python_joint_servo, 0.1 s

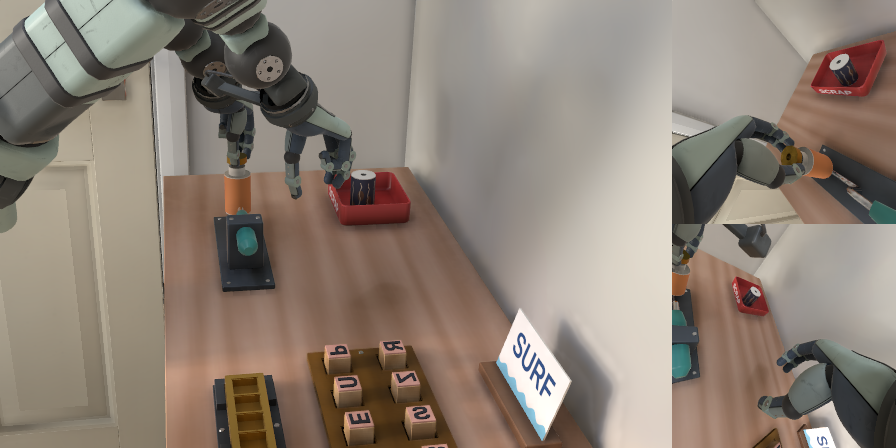R joints 150 43 41 131 48 5 -20, 456 -188 993, 0 0 -100, 98 18 0, 45, tips 13 10 104, 20 68 105, 5 68 105, -9 33 56. L joints 139 -15 44 104 61 -20 59, 478 61 939, 0 0 -100, -67 -74 0, 25, tips 13 -21 105, 20 -58 106, 5 -60 105, -8 -34 55. Torso joints 687. Base. Camera -70 -1038 1415, 50 75 -43, 84 -54 3
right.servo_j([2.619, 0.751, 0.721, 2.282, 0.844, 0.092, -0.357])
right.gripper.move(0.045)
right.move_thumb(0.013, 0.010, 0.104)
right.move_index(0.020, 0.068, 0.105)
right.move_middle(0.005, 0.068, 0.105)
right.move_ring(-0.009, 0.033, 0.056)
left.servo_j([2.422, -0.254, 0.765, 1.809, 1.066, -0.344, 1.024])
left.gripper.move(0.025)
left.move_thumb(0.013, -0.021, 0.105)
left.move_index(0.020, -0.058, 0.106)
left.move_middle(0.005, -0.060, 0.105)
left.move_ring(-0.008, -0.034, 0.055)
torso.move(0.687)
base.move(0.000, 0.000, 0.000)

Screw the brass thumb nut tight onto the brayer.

right.servo_j([2.620, 0.749, 0.722, 2.283, 0.844, 0.092, -0.355])
right.move_index(0.020, 0.067, 0.105)
right.move_middle(0.005, 0.067, 0.105)
right.move_ring(-0.009, 0.033, 0.055)
left.servo_j([2.466, -0.135, 0.763, 1.982, 0.931, -0.093, 0.780])
left.gripper.move(0.006)
left.move_thumb(0.015, -0.046, 0.094)
left.move_index(0.018, -0.043, 0.101)
left.move_middle(0.004, -0.045, 0.099)
left.move_ring(-0.008, -0.034, 0.053)
